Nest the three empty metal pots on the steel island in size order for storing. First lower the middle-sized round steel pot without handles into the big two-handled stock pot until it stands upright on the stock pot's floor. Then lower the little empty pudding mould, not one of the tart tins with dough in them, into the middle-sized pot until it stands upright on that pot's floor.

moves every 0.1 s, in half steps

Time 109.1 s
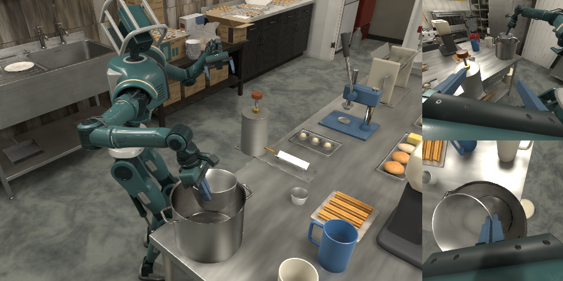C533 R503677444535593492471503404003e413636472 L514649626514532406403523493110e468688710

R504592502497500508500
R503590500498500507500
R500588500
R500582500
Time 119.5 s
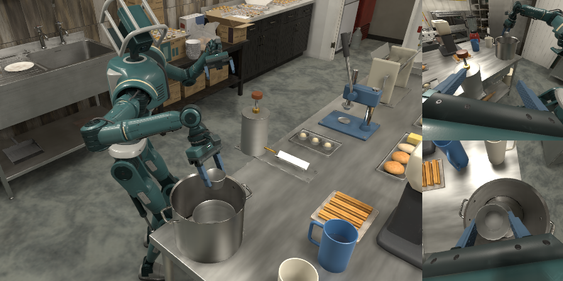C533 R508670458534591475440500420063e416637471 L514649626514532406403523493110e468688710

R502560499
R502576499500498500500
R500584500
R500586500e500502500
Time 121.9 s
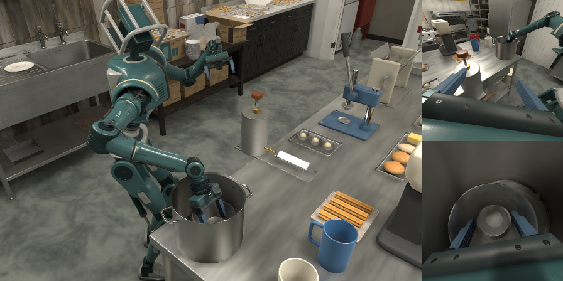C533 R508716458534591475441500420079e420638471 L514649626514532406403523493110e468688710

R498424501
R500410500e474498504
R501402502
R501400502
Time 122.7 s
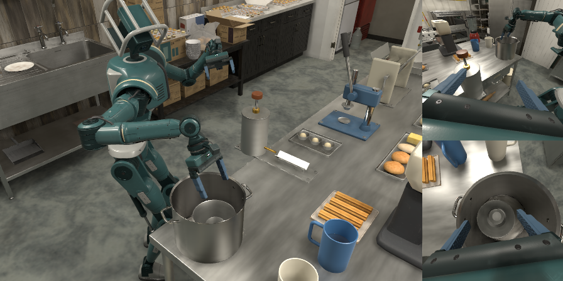C533 R507675459536590474441500419107e413636472 L514649626514532406403523493110e468688710

R467416526
R458436531499500498500e471502506
R458454531499500498500e470502508
R467472526
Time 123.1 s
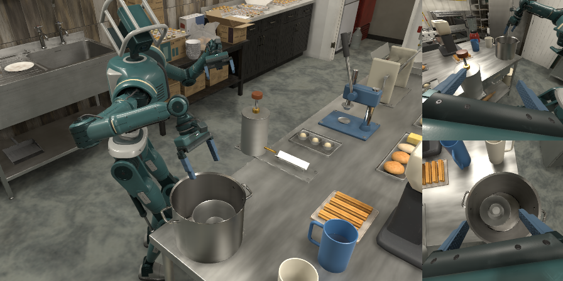C533 R499663465537589472441500419110e407636474 L514649626514532406403523493110e468688710

R478482517
R489492509
hold
hold
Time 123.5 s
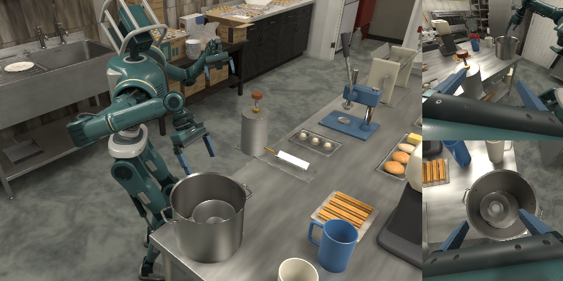C533 R497661467537589473441500419110e405635474 L514649626514532406403523493110e468688710

hold
hold
R500500500
hold
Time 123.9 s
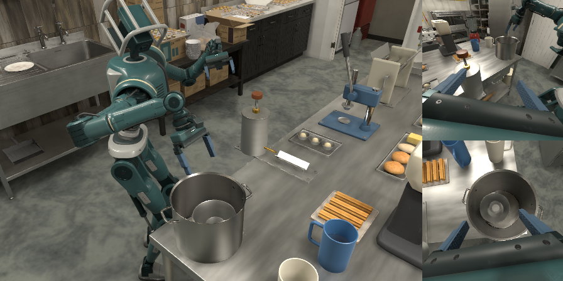C533 R497661467537589473441500419110e405635474 L514649626514532406403523493110e468688710

hold
hold
hold
hold
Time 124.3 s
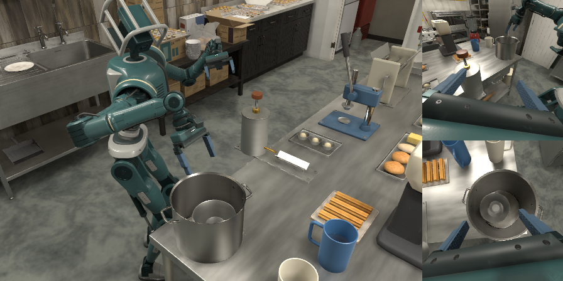C533 R497661467537589473441500419110e405635474 L514649626514532406403523493110e468688710

done
